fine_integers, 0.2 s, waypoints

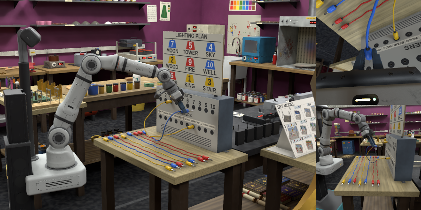R 690 -160 1093, 49 -9 -87, 17 99 0, 16. Base. Camera -300 -2013 1587, 40 89 -22, 91 -41 0
68973,-16016,109259,2262,26093,-624,1634,0,0,0

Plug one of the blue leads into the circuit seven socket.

68384,-12458,111259,8,26149,95,34,-19,0,0
